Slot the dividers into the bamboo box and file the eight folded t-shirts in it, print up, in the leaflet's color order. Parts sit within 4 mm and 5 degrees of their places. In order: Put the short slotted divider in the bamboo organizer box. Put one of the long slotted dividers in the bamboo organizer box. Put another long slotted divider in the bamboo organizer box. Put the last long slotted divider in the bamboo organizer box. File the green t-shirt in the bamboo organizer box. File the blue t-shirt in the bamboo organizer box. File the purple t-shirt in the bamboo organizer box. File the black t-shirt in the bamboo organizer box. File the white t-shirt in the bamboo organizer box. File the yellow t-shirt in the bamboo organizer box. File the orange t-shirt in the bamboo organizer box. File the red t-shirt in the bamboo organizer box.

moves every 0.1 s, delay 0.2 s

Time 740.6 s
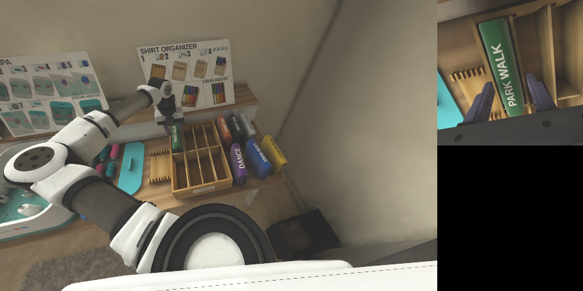C552 R452626369501600501597499525050e419564284

R553493482499499500500
R554494482499499500500
R553494482500498500500
R553494482
R553494482500499500500
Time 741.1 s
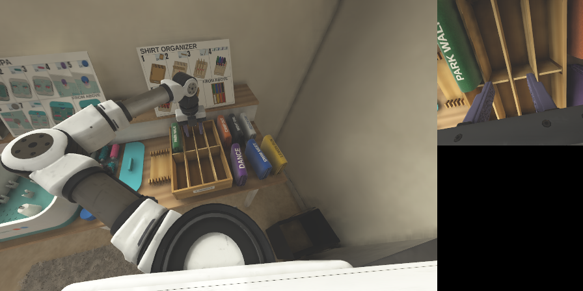C552 R476621361500600501596499527050e421560288

R554494482499499500500
R554493482
R553493482500499500500
R553494481
R553494482500499499500
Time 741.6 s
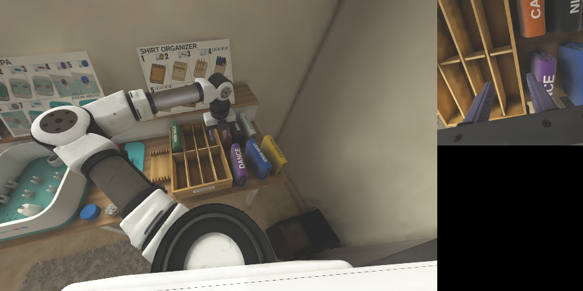C552 R507618351499600501596500529050e432554302

R553494483500499499500e532488527
R553494482500498500500
R553494481
R552494482
R543495486499499499500
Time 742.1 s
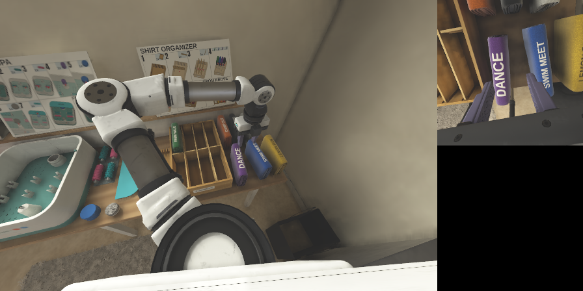C552 R532615343499600501595501532050e445549313

R531496490e525503516
R517498495e513507510
Re504505504
R500500500
hold
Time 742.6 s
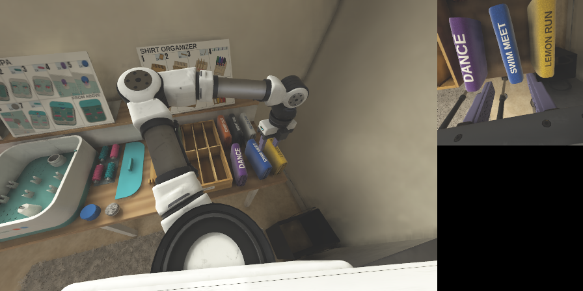C552 R549613337500600500595500533050e460548323

R499502501
R498511507
R497522514500499500500
R496533519500498500500
R496540519
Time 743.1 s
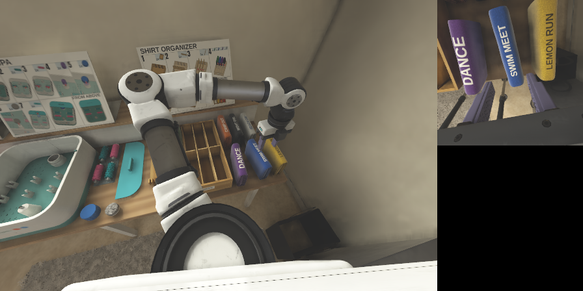C552 R548616339500600500595500533050e460550324

R497540512
R499536505
R500531501
R500525500
R500514500
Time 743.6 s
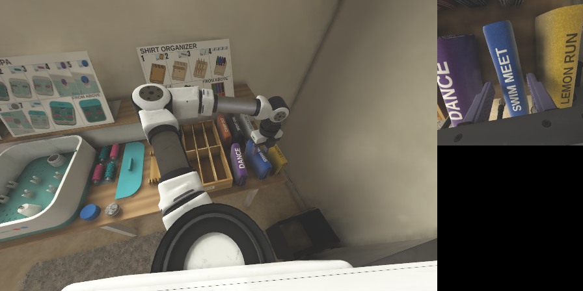C552 R547635345500600500594500534050e460559327

R500505500
hold
hold
R500500500500500500476
hold
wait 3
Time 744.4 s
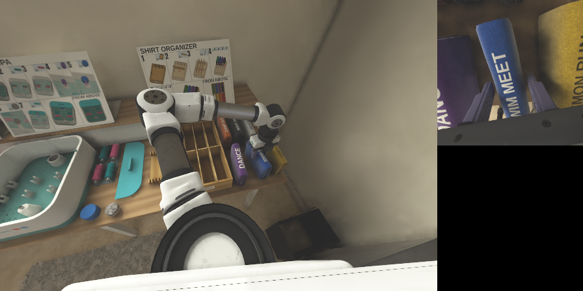C552 R547640345500600500594500534050e461563328

hold
hold
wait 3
R500487500
R500473500
R500459501
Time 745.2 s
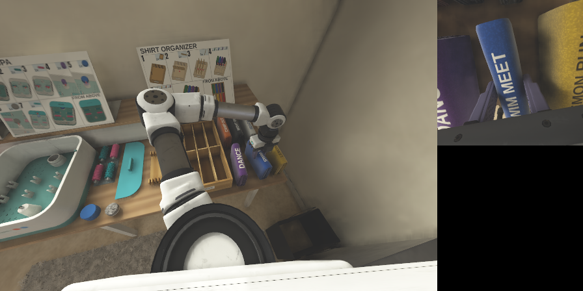C552 R547640345500600500594500534039e461563327

R500453501
R500451501
R498452500
R490457503
R480465507
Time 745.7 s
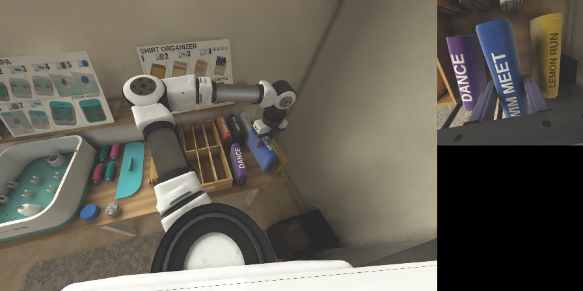C552 R546618346500600500594500534039e460553324

R466480513
R455493516500501500500
R449501518500502501500
R448502517500502501500
R449501517500502500500
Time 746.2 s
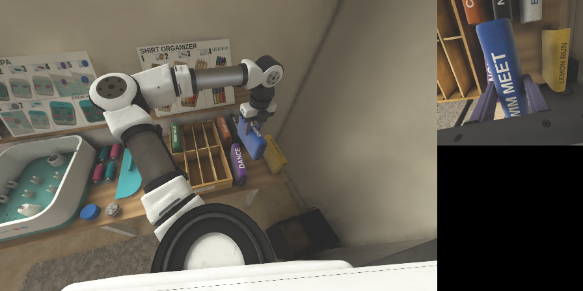C552 R531606351500600500594500533039e450548317

R449501518500502500500
R449501518
R449502517500501501500
R449501517500502501500
R449501518
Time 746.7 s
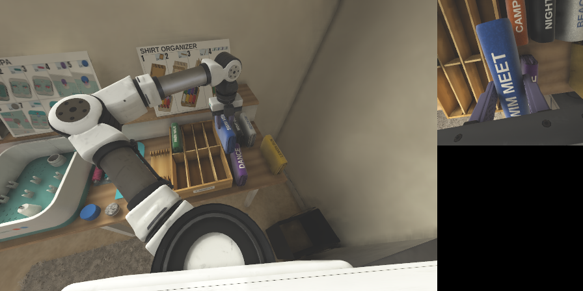C552 R504607360500600500595500530039e435553305

R449501518500502500500
R449501518
R449501517500502500500
R451501517
R459501514501501501500
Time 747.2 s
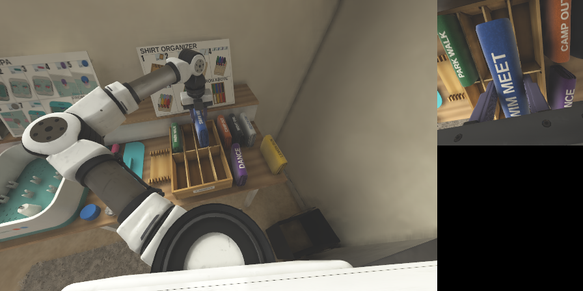C552 R477607369500600500596500527039e427557296

R471501510501501501500
R485500505
hold
R499499500
hold
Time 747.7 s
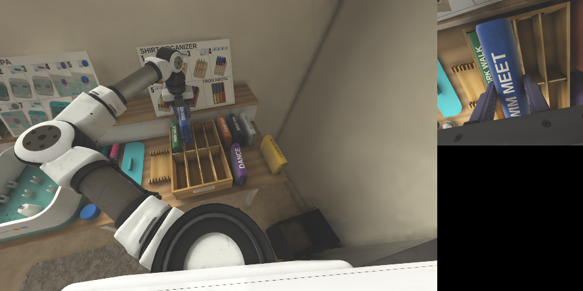C552 R461608374500600500597500525039e424559292

R500502500
R501512500
R500524500
R500533500
R500537499
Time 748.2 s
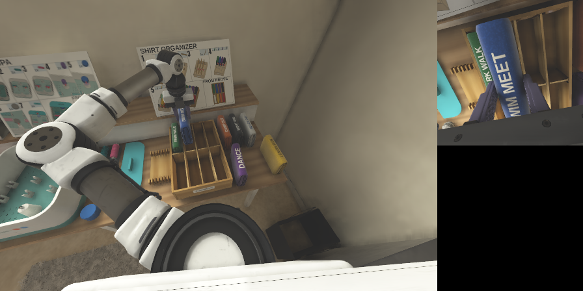C552 R461613374499600500597500525039e424561292

R501539500
R500538500
R501533500
R500525500
R500518499
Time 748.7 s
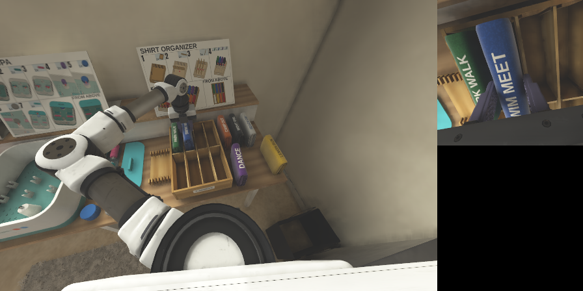C552 R461631374499600500597501525039e423569293

R500514499
hold
R500502500
hold
hold
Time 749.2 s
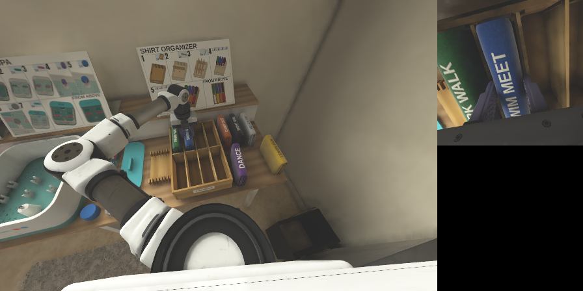C552 R461638374500600500597500525039e422574293

R500500500500500500511
hold
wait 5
R500487500
R501474499
R508465494500501500500
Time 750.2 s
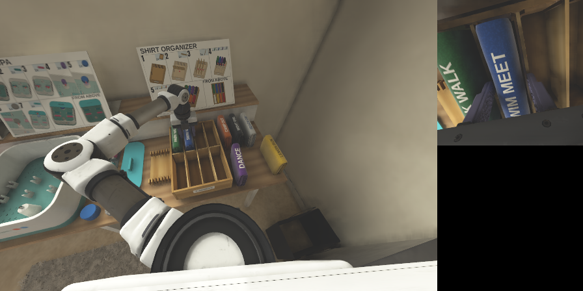C552 R461638374500600500597500525050e422574293

R517466488
R529475479500502500500
R537486473500502500500
R542491469499503500500
R543492469499503499500
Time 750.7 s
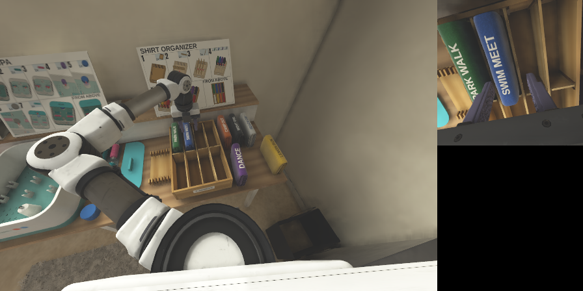C552 R468623369499600501597500524050e422566291

R543492468500503499500
R542492468500503500500
R543492468
R543492469499502499500
R542492469499503499500
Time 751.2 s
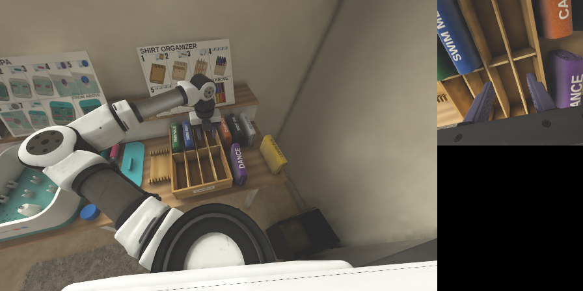C552 R492619351499600501598501518050e425560294

R542492469500503499500
R543492469500503500500
R541492470500503500500
R533494476
R524495482499502499500
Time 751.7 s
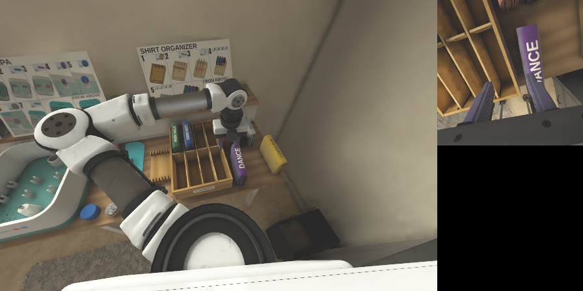C552 R512615337499600501599500514050e430556301

R513497490
hold
hold
hold
R501511508500499500500
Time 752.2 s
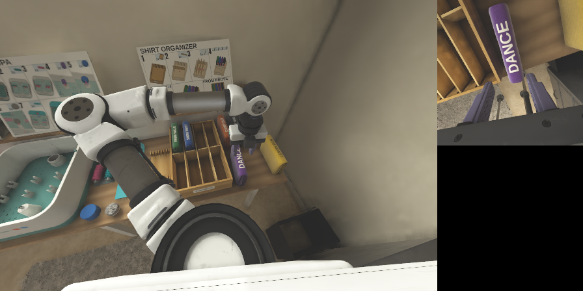C552 R523613329500600500599500511050e436553307

R501523516
R501534520500498500500
R500539520
R500540513
R500537506
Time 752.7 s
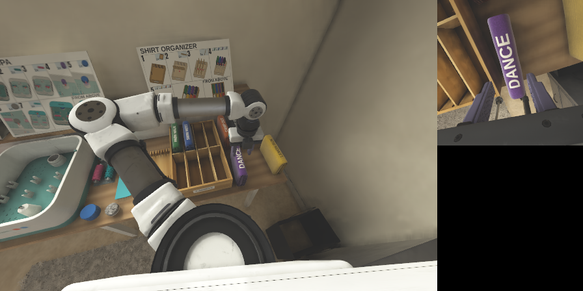C552 R523623335500600500599500513050e437558309

R500531501
R500525499
R500514499
R500505500
hold
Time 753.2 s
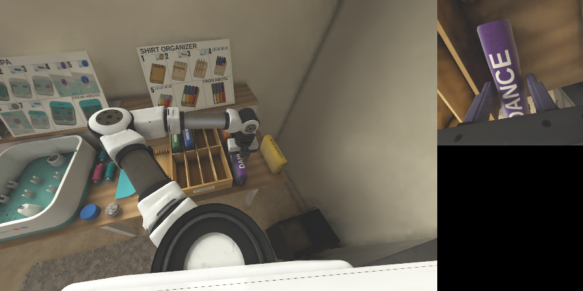C552 R523640338500600500599500514050e438566312

hold
R500500500500500500476
hold
hold
hold
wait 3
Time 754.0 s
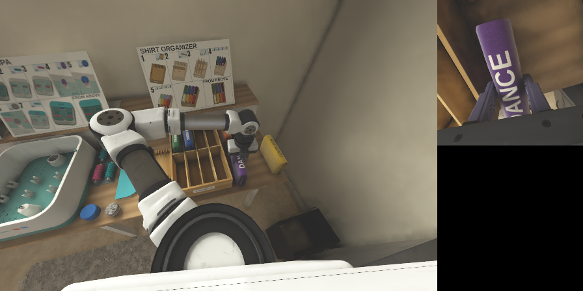C552 R523640338500600500599500514039e438567313

hold
R500485500
R500470500
R500457500
R500451500
R500448501
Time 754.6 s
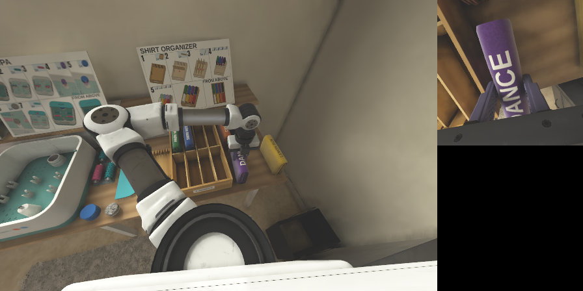C552 R523630338500600500599500514039e438562311

R498450502500499500500
R488460511
R476471521500498500500
R465486530500497500500
R459497535500497500500
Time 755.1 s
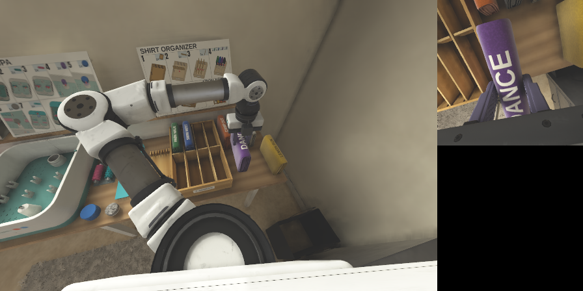C552 R519607342500600500599500515039e436552306

R456502537500497500500
R456502537500497501500
R456503537500497501500
R456503538501497500500
R456503537501497500500
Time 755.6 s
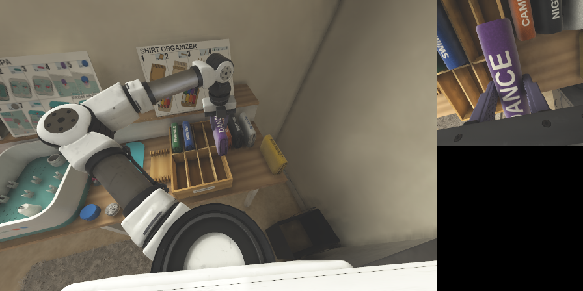C552 R499607358500600500598500520039e431556301

R458502536501497501500
R465502530500497501500
R474501523
R486501513
R495500505501500500500
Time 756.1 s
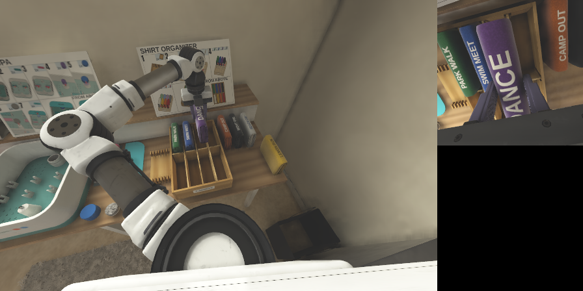C552 R478608375500600500597500525039e429559300

hold
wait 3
R501499500
hold
hold
hold
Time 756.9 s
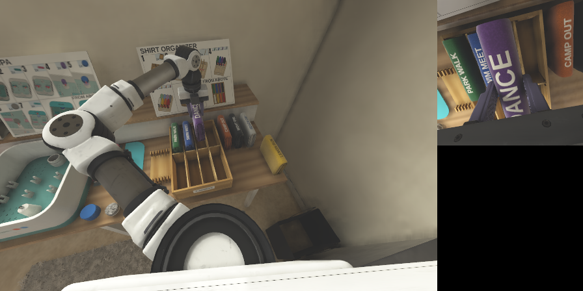C552 R476608378500600501597500525039e429559301

R501512500
R501525500
R501535500
R500537499
R500539499
R500538500
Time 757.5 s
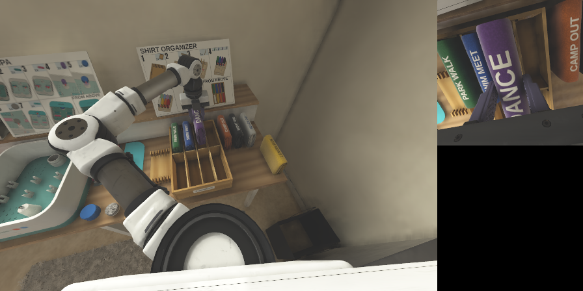C552 R476617378500600501597500525039e429563301

R500533500
R500525500
R500518499
R500513499
R500507500
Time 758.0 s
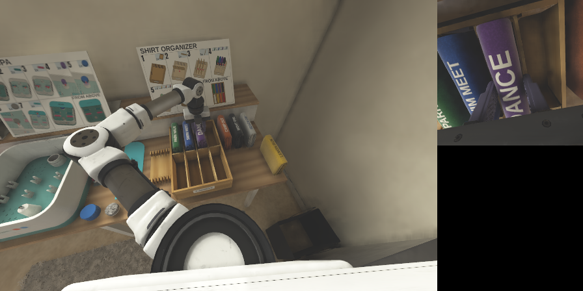C552 R476635378500600501597500525039e428572301

hold
hold
R500501500500500500511
hold
R500500500
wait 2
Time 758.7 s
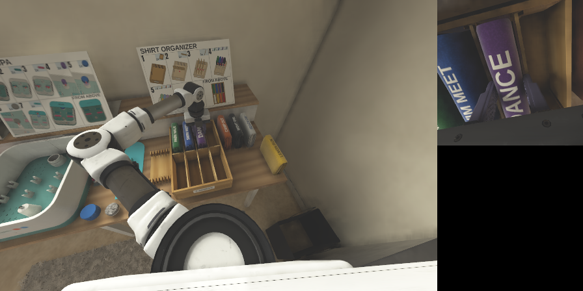C552 R476638378500600501597499525039e428574301

hold
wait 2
R500489500
R501476500
R507466501
R516465502
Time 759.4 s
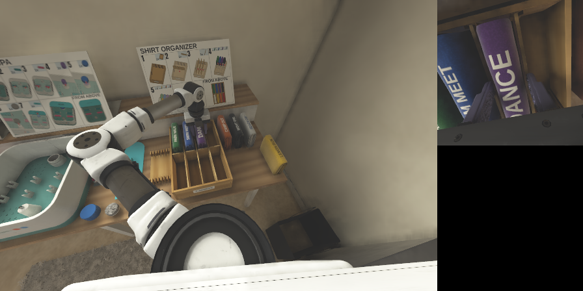C552 R476637377500600501597499525050e428573301

R530472504
R542482505500501500500
R548487506
R549488506
R549488506500501500500
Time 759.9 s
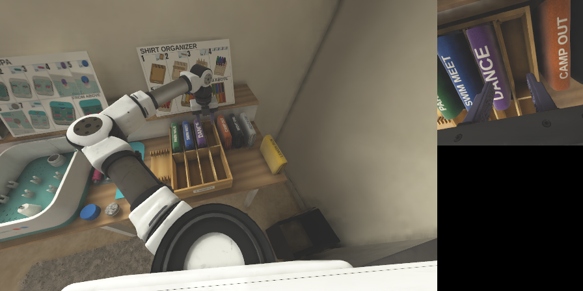C552 R487622379500600501597499524050e433565307

R548489505
R548489505500501500500
R546489506500501500500
R538491505
R527494503500501500500
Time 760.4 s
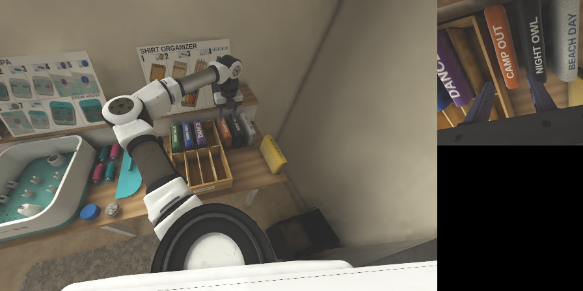C552 R512616382500600501597500523050e448562320

R514497501
hold
hold
hold
hold
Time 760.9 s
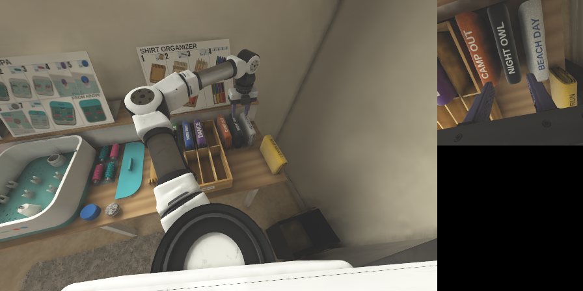C552 R525613384500600500598500522050e457560325

R499511508
R497523515500499500500
R496534520
R496539519
R498540513
R499537506
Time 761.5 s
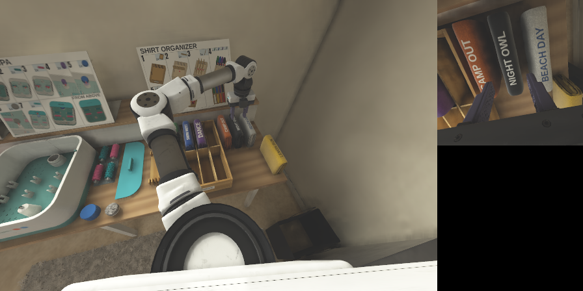C552 R523621389500600500597500523050e458564327

R499531501
R500525500
R500514499
R500505500
hold
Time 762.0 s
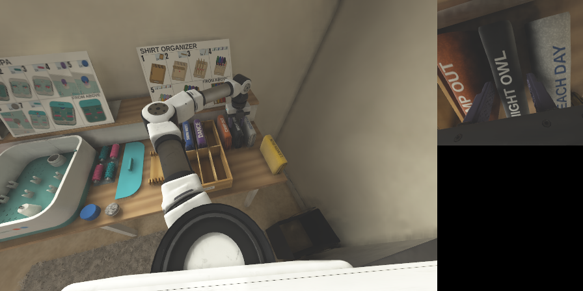C552 R523640392500600500597500523050e460574328

hold
hold
R500500500500500500476
hold
hold
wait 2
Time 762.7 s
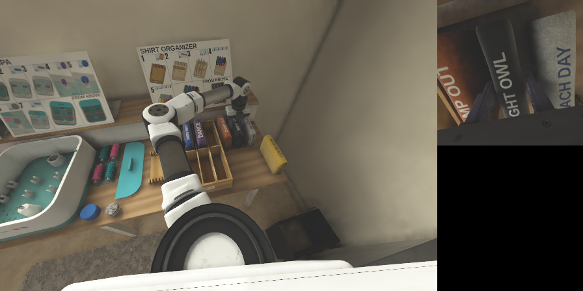C552 R523640392500600500597500523040e460574328

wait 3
R500486500
R500472500
R500458501
R500453500
R500450500
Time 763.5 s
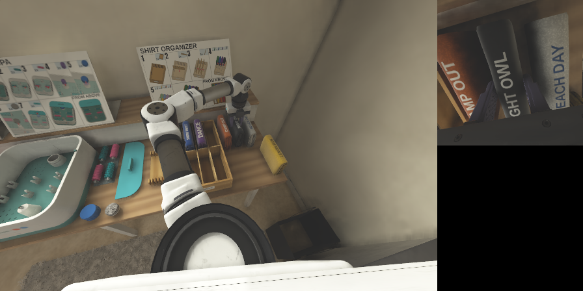C552 R523635392500600501597500523039e460571328

R499451499
R489457497
R477466493500499500500
R462483488
R453496485500499500500
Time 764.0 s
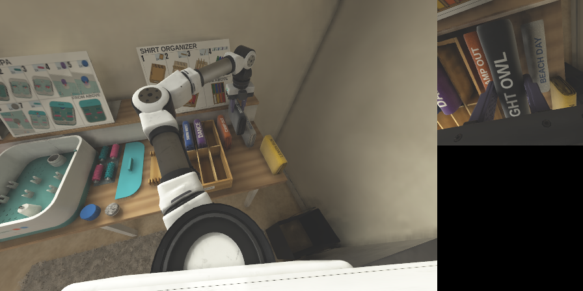C552 R521610392500600501597500522039e460559326

R448503483
R450504484500499499500
R459503486
R470502490499499500500
R484501495
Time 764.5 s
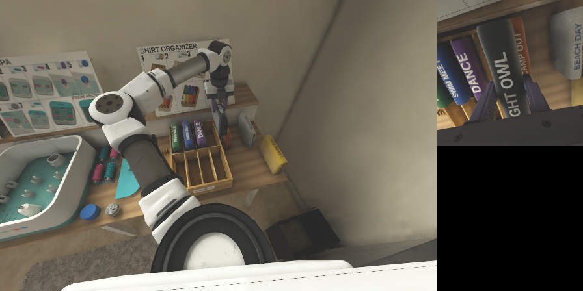C552 R498607384501600501597499524039e442558314

R494500498
hold
hold
R500512501
R500525501
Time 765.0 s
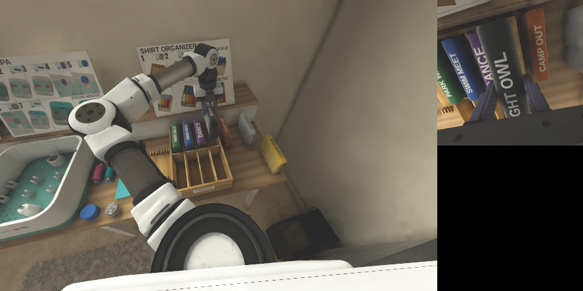C552 R490608381501600500597499525039e437558309

R500535500
R500537500
R500539500
R500538500
R500533499
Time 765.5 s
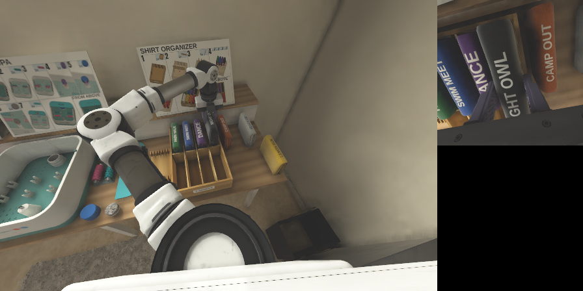C552 R490622381500600500597500525039e436565309

R500526499
R500518500
R500513500
R500507500
hold
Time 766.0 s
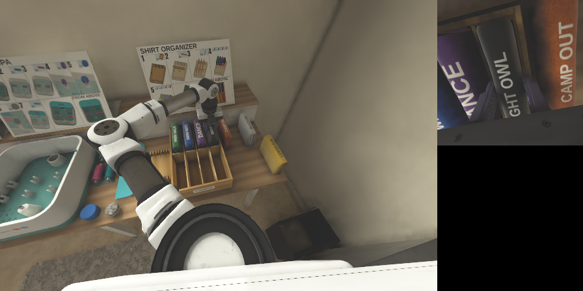C552 R490637381500600500597500525039e435573310

hold
hold
R500500500500500500511
hold
R500499500
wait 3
